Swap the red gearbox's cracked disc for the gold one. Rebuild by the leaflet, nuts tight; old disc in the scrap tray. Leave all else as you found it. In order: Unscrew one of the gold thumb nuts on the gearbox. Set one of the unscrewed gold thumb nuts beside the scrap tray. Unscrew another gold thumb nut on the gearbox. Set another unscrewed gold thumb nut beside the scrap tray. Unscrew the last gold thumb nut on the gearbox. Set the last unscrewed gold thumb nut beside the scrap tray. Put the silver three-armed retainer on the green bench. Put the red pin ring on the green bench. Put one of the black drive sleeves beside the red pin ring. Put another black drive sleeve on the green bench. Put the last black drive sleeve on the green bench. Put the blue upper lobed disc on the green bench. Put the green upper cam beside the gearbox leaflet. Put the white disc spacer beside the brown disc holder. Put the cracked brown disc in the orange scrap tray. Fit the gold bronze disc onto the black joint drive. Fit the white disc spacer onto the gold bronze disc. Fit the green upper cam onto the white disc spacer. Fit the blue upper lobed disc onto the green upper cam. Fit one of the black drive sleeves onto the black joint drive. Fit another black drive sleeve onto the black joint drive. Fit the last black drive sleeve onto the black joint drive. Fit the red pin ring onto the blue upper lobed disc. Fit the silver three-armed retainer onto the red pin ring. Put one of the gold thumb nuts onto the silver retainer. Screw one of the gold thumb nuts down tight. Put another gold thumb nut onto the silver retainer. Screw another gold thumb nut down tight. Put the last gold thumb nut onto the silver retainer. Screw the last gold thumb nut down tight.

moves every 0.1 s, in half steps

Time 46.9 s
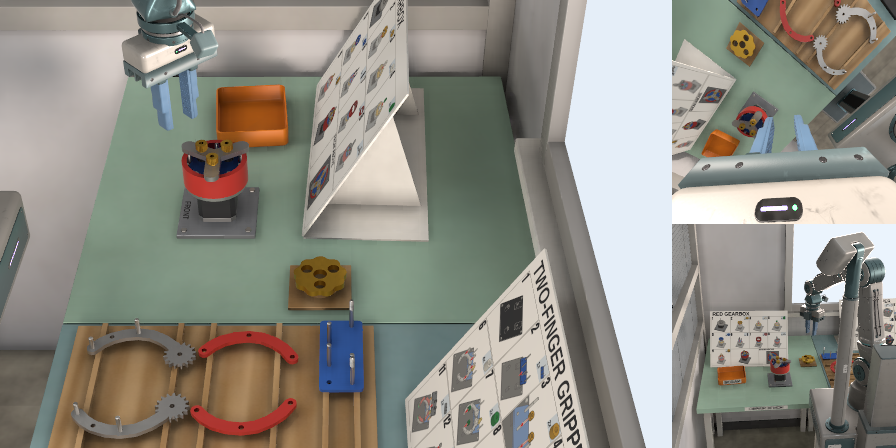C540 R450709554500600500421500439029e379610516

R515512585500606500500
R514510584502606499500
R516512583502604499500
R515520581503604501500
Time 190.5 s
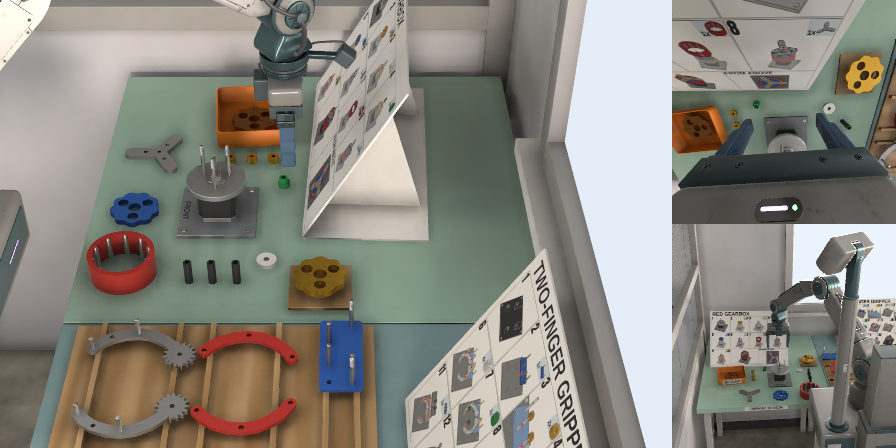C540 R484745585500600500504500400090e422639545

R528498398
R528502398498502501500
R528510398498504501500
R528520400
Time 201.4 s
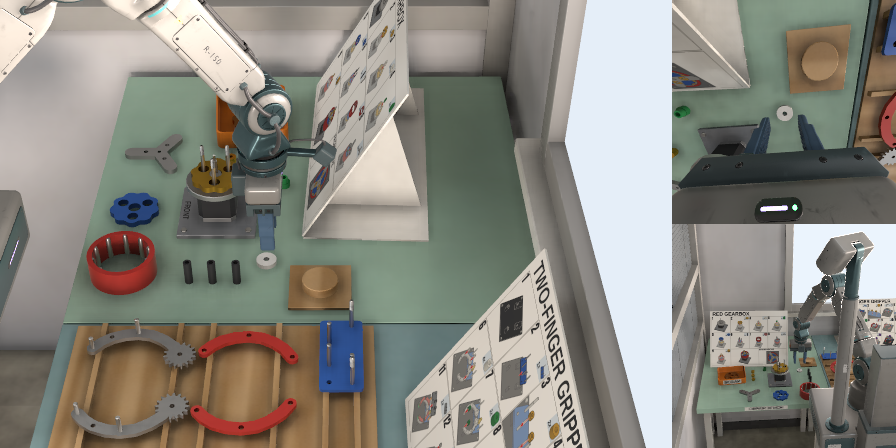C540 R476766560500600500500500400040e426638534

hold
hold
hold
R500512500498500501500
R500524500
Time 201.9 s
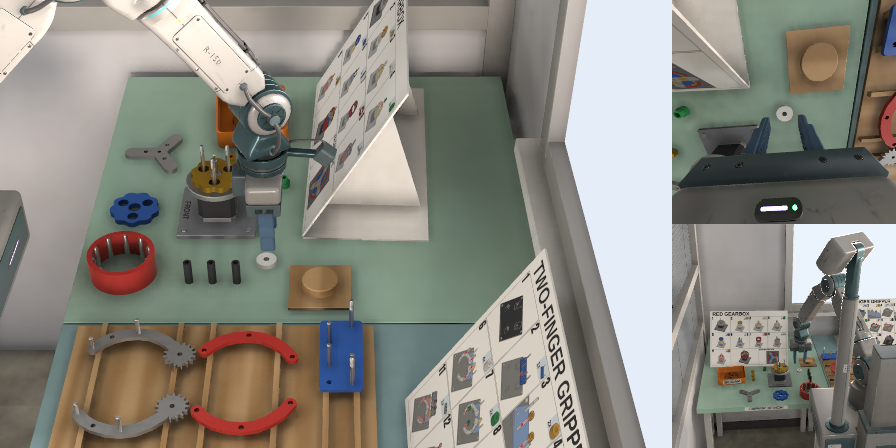C540 R476767559500600500500500400040e426639535

R501530502
R498530501
R498528501
R500528500
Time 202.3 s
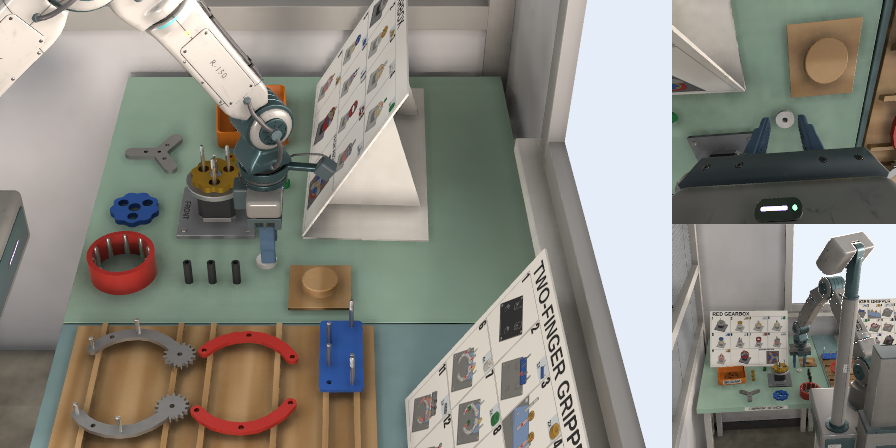C540 R476773560500600500500500400040e429643536

R500526500
R500522500
R500514500
hold
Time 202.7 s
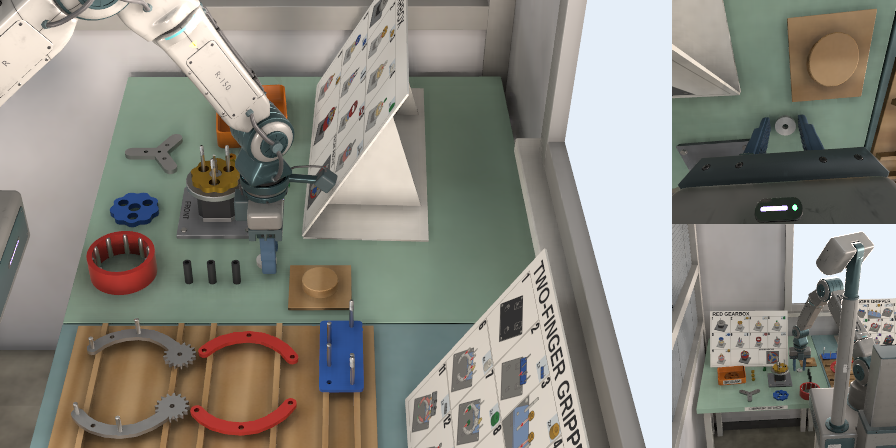C540 R476778560500600500500500400040e431646537

hold
R499500498500500500483
hold
hold
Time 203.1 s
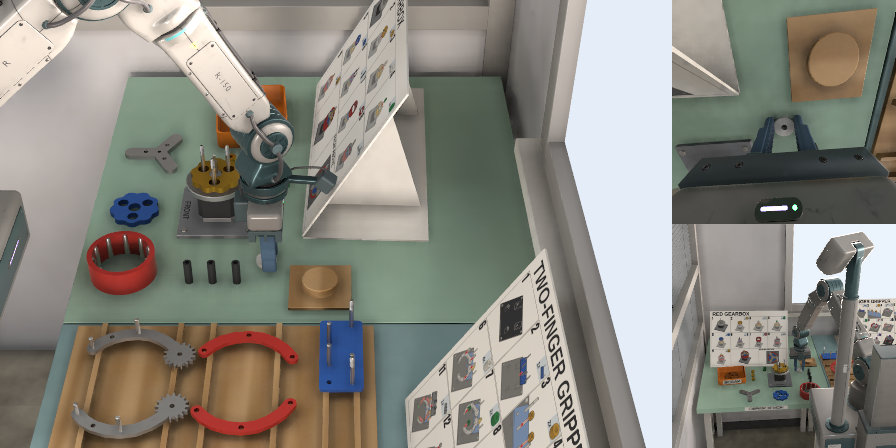C540 R476778560500600500500500400027e432646537

hold
hold
R500498500500500500494
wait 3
R500486500
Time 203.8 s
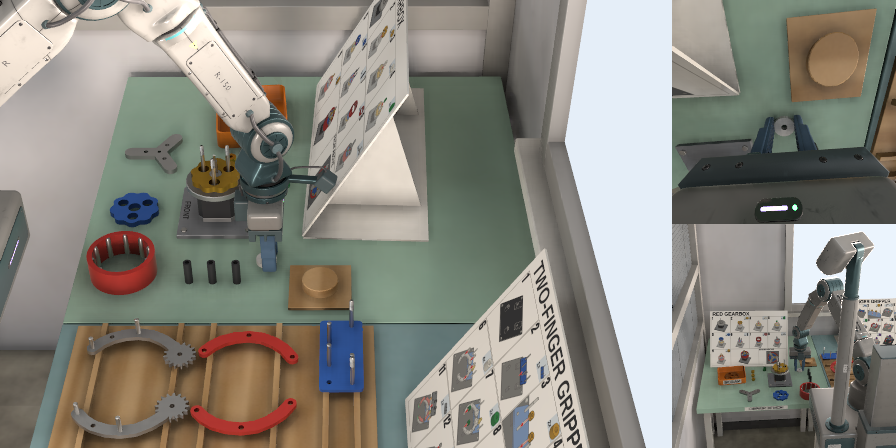C540 R476778560500600500500500400027e431646537

R498468501500498500500
R497442504500490500500
R495420507500480500500
R490404515500474500500
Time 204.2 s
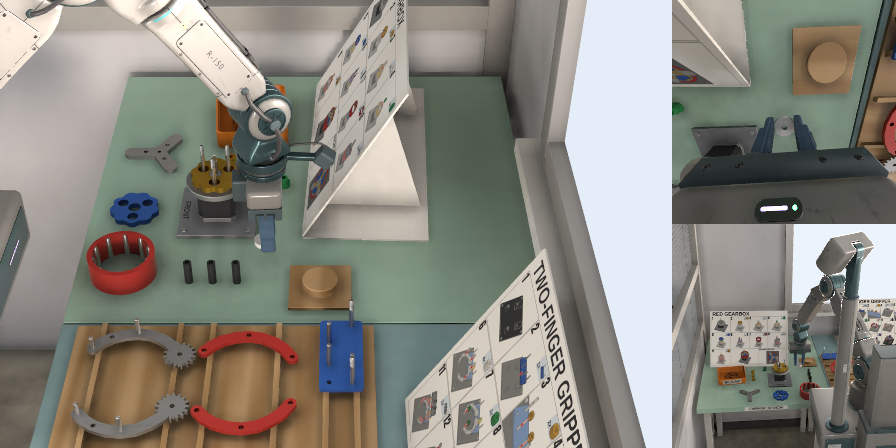C540 R475766560500600500508500400027e426639535

R481400524501472502500
R472408540499470503500
R464420554498470501500
R453440569500470500500
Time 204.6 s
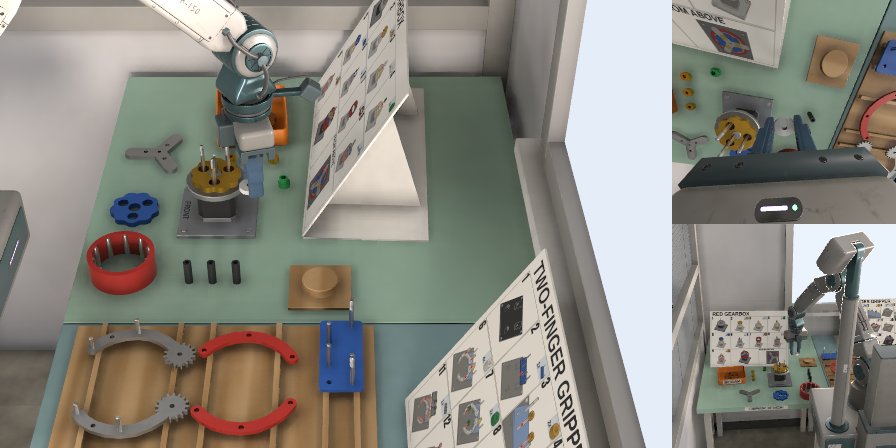C540 R470747568500600500529500404027e415629532

R447460579500472500500
R446486580500472500500
R452506574500476500500
R464518551501486502500
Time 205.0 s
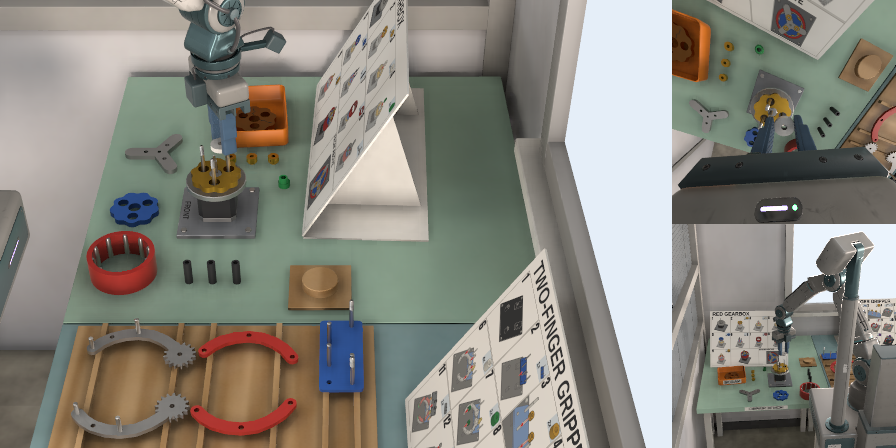C540 R459742585500600499548499412027e410627537

R481522528501494502500
R493514508
R498504501
hold
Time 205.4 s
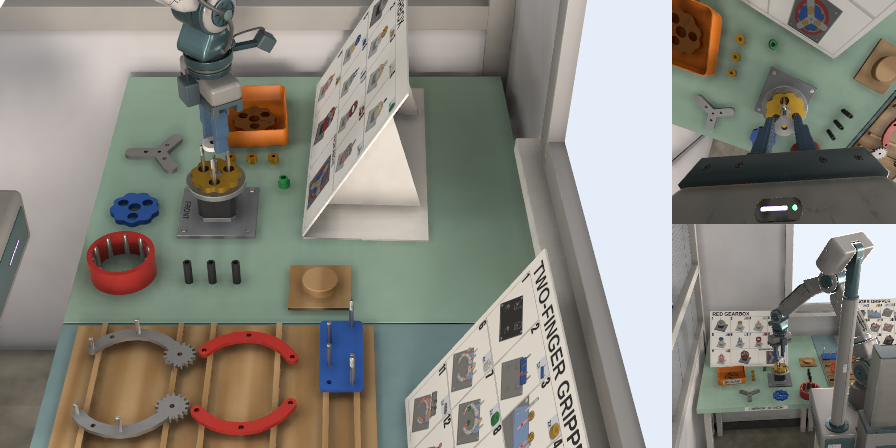C540 R456745588500600500550500413027e411628540

R500500500
hold
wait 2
R499504498499500498500
R499508498
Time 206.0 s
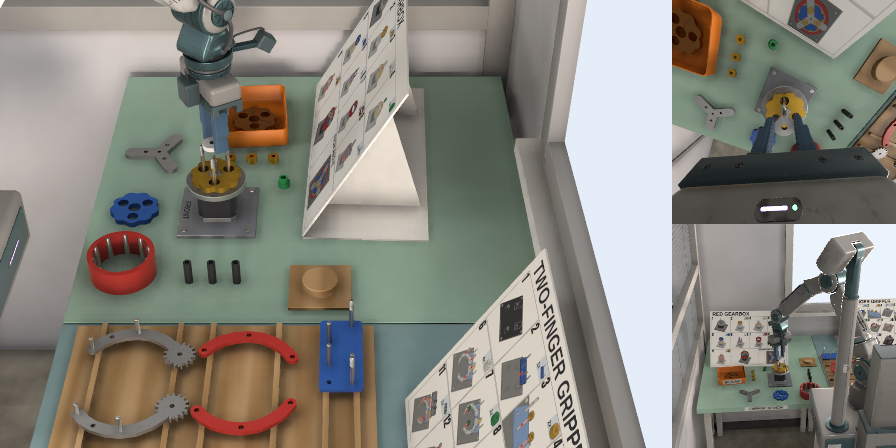C540 R456746588500600500550500413027e411628540

R500510500
R502510499
R502508499
R500508500
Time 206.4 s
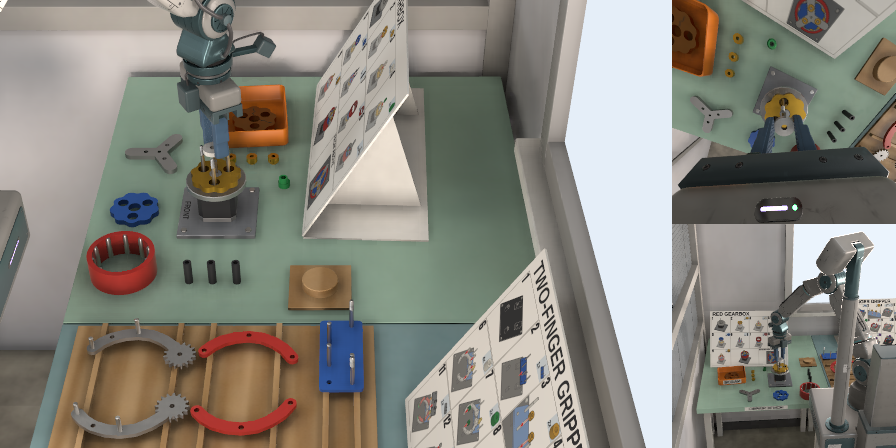C540 R456748588500600499550499413027e412629541

R500510500
R500510500
R500508500
R500508500
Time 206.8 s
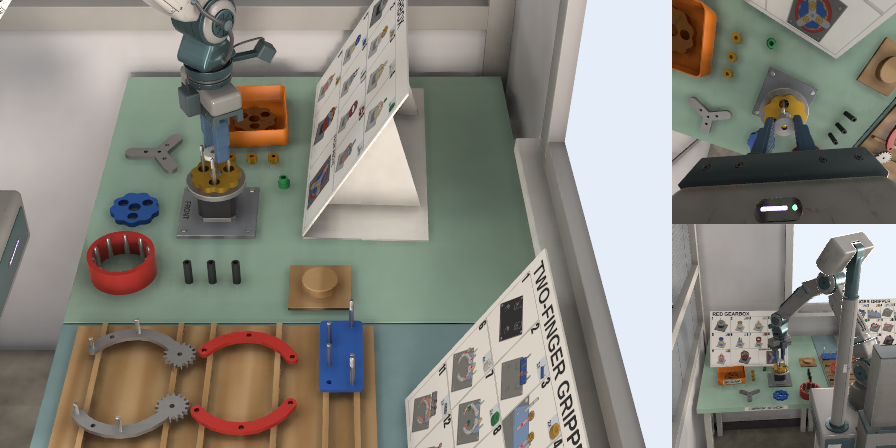C540 R456750588500600499550499413027e412630541

R500510500
R500510500
R499508498
R499506498
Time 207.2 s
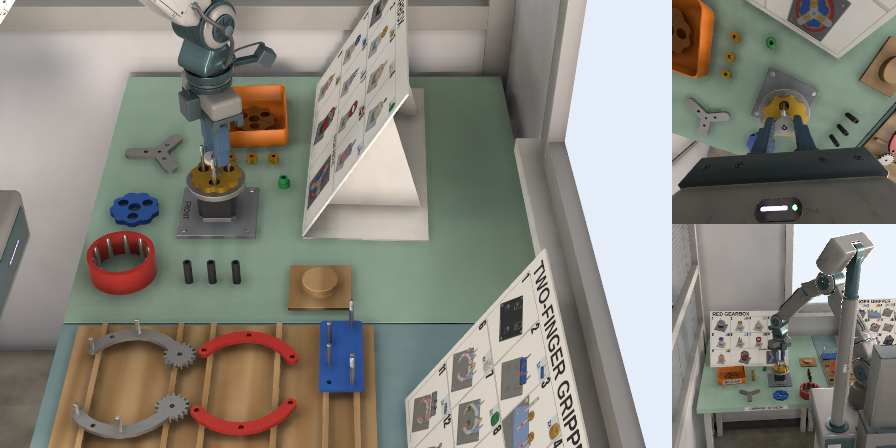C540 R456752588500600499550499413027e413631542

hold
R502500499
R501500502
hold
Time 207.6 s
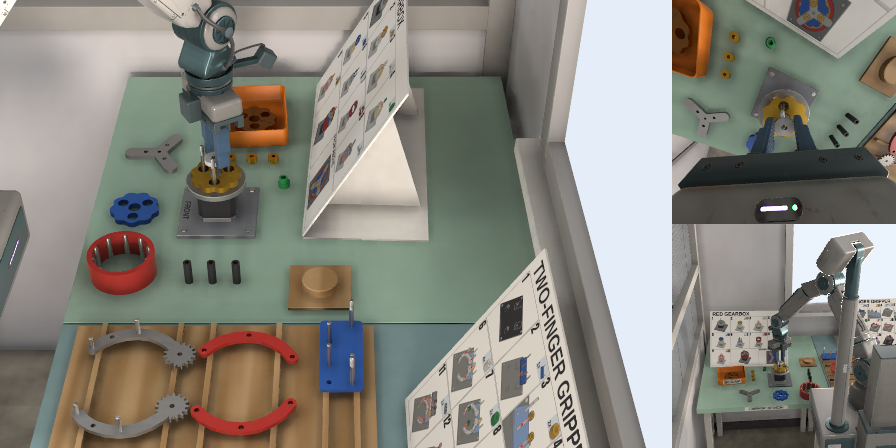C540 R456752588500600499550499413027e413631542

R498500501
R497500499
hold
hold
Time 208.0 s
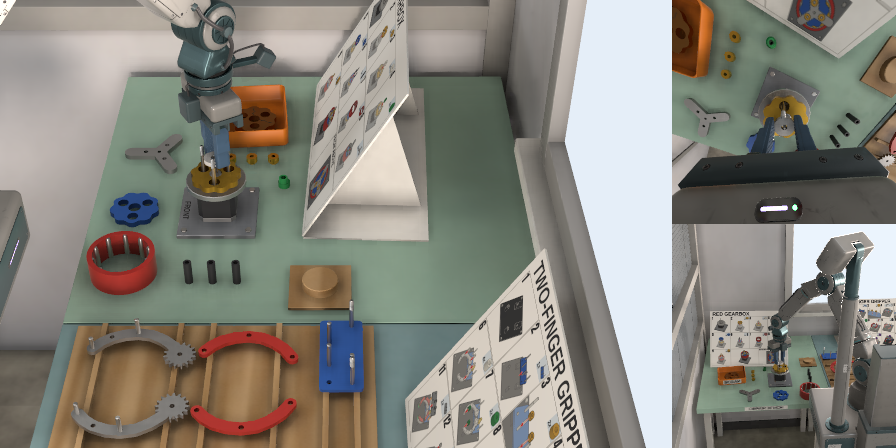C540 R456752588500600499550499413027e413631542

R499500498
hold
R499502498
R500504500
R500506500
R500510500
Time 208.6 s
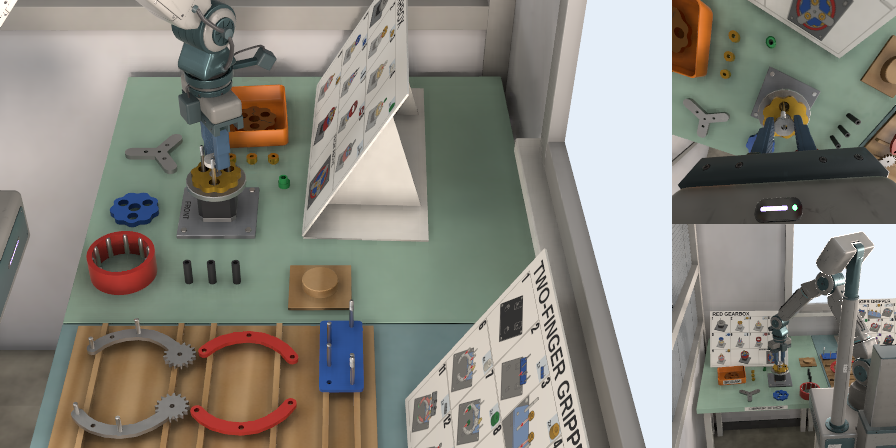C540 R456753588500600499550499413027e414632543

R500510500
R500510500
R500510500
R500512500
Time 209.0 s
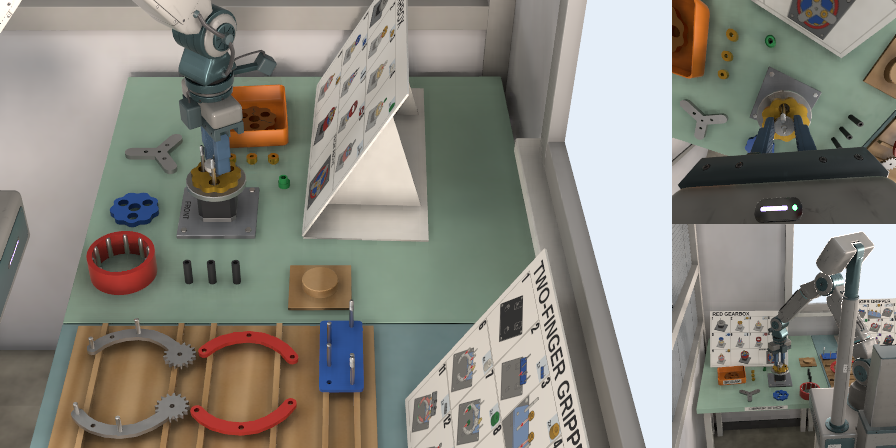C540 R456755588500600499550499413027e415633543

R500512500
R499510498
R499506498
hold
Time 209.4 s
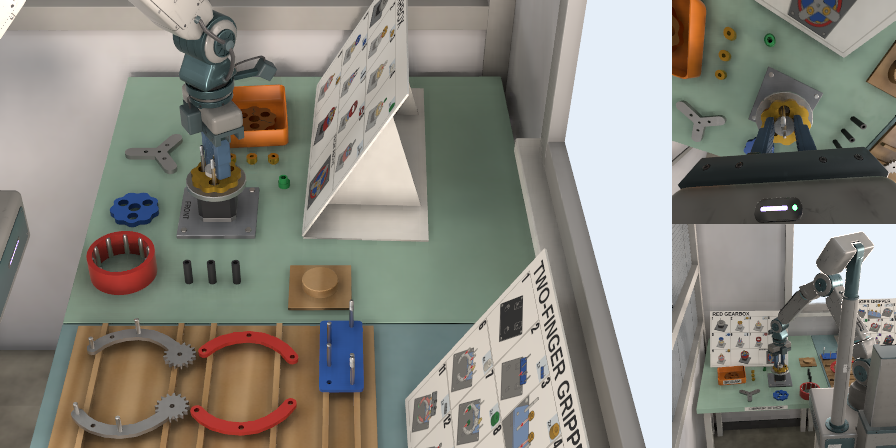C540 R456757588500600500550499413027e415634544

R500500500
hold
R500500500500500500512
hold
hold
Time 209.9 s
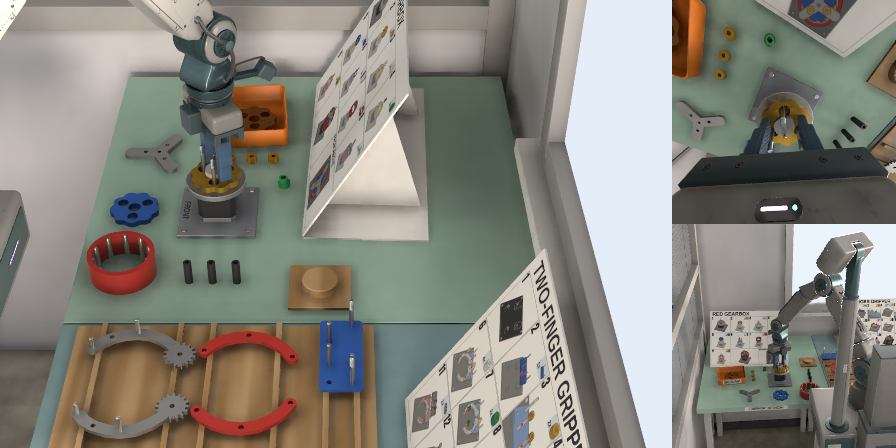C540 R456757588500600499550499413039e415634544

hold
R500496500
R500486500
R500472500
R499458498
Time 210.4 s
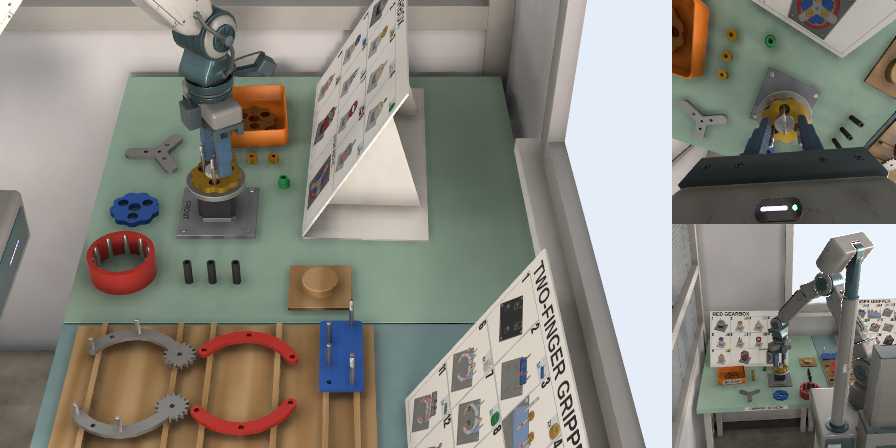C540 R456754588500600499550499413039e414632543

R500448500
R503444501500504500500
R508446507500508500484
R529462520500516500500
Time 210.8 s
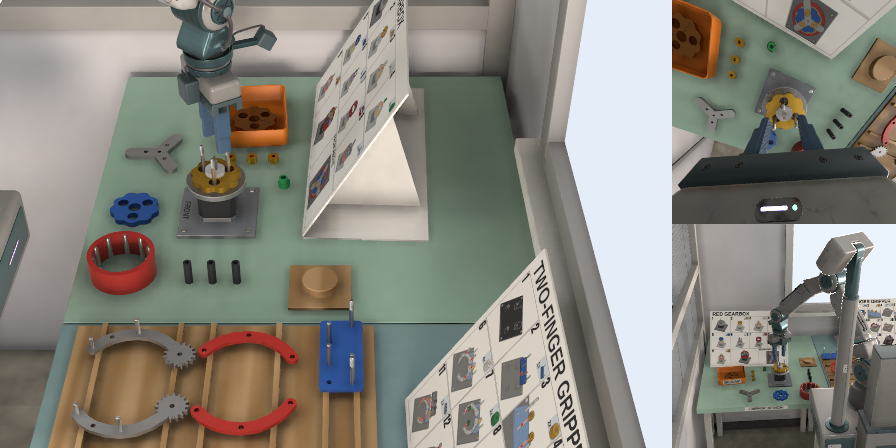C540 R457743589501600500548499412037e410628540

R553480535500524500500
R569510547501530502500
R575534550500534500500
R571558546502536499500
